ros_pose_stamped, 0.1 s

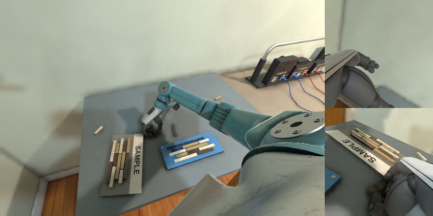R 442 -282 858, -35 13 -93, 38 93 -2, 2, tips 18 34 106, 19 57 107, 6 43 73. L 461 95 1454, 22 -83 -50, -94 -32 11, 96, tips 15 12 123, 21 -106 124, 4 -106 125. Base. Head -41 44. Camera 110 -53 1429, 54 -47 -70, -65 -76 0
right_pose: {position: {x: 0.4422, y: -0.2822, z: 0.8581}, orientation: {x: -0.190, y: -0.963, z: -0.029, w: 0.189}}
right_gripper: {position: 0.0018}
right_thumb: {thumb_x: 0.0178, thumb_y: 0.0336, thumb_z: 0.1061}
right_index: {index_x: 0.0186, index_y: 0.0573, index_z: 0.1075}
right_middle: {middle_x: 0.0059, middle_y: 0.0434, middle_z: 0.0732}
left_pose: {position: {x: 0.4608, y: 0.0946, z: 1.4540}, orientation: {x: 0.719, y: -0.485, z: 0.375, w: 0.327}}
left_gripper: {position: 0.0960}
left_thumb: {thumb_x: 0.0151, thumb_y: 0.0119, thumb_z: 0.1231}
left_index: {index_x: 0.0212, index_y: -0.1056, index_z: 0.1243}
left_middle: {middle_x: 0.0041, middle_y: -0.1062, middle_z: 0.1253}
base: {forward: 0.0000, left: 0.0000, turn_left: 0.000}
head: {pan: -0.711, tilt: 0.775}

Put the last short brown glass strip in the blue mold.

right_pose: {position: {x: 0.4422, y: -0.2823, z: 0.8590}, orientation: {x: -0.192, y: -0.963, z: -0.029, w: 0.189}}
right_gripper: {position: 0.0000}
right_thumb: {thumb_x: 0.0184, thumb_y: 0.0381, thumb_z: 0.1033}
right_index: {index_x: 0.0195, index_y: 0.0530, index_z: 0.1051}
right_middle: {middle_x: 0.0059, middle_y: 0.0435, middle_z: 0.0702}
left_pose: {position: {x: 0.4608, y: 0.0947, z: 1.4537}, orientation: {x: 0.719, y: -0.485, z: 0.375, w: 0.327}}
base: {forward: -0.0002, left: 0.0000, turn_left: -0.001}
head: {pan: -0.710, tilt: 0.775}
